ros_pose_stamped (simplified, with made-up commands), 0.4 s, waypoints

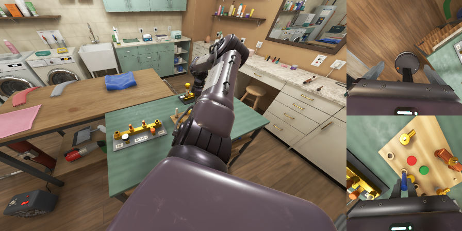R 152 -779 107, 0 0 -100, -20 98 0, 15. L 470 99 334, 0 0 -100, 0 -100 0, 110. Base. Head -70 44. Camera 82 -82 615, 24 -68 -69, -94 -34 0
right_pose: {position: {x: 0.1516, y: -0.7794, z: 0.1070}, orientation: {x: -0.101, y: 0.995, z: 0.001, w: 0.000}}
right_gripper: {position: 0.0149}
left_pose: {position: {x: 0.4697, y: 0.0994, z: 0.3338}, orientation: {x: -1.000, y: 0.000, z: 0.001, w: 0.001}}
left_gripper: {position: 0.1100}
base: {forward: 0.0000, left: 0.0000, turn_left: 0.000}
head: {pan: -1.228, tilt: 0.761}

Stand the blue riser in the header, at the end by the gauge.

right_pose: {position: {x: 0.1967, y: -0.7321, z: 0.1642}, orientation: {x: -0.102, y: 0.995, z: 0.002, w: 0.000}}
right_gripper: {position: 0.0000}
left_pose: {position: {x: 0.4695, y: 0.1001, z: 0.3339}, orientation: {x: -1.000, y: 0.000, z: 0.001, w: 0.000}}
base: {forward: -0.0001, left: -0.0001, turn_left: 0.000}
